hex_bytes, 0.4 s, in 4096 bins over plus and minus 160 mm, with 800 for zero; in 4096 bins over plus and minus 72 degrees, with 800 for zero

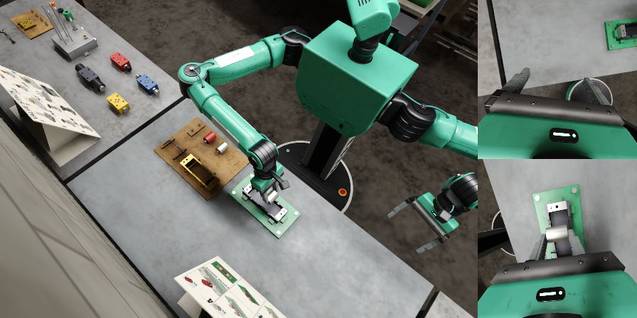R 134 990 438, 21 96 -19, -69 1 -72, 44. L 518 889 278, -45 86 -25, -48 1 88, 110. Base. Camera 1084, 2 86 50, 100 -2 0

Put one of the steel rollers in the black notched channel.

8BC83192D800800800B1F802803800800800800000800800800
